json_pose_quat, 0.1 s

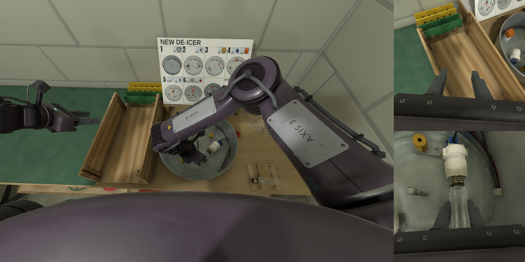R 362 -10 43, 10 -44 -89, -69 -68 26, 31. L 427 403 251, 56 -32 -77, -50 -87 0, 46. Base. Camera 122 6 686, 51 1 -86, 3 -100 0
{"right": {"position": [0.362, -0.010, 0.043], "rotation": [0.191, 0.907, -0.352, 0.127], "gripper": 0.031}, "left": {"position": [0.427, 0.403, 0.251], "rotation": [0.087, 0.908, -0.244, 0.330], "gripper": 0.046}, "base": [0.000, 0.000, 0.000]}

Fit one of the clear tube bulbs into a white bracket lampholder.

{"right": {"position": [0.365, -0.013, 0.044], "rotation": [0.192, 0.907, -0.352, 0.127], "gripper": 0.027}, "left": {"position": [0.427, 0.404, 0.251]}}
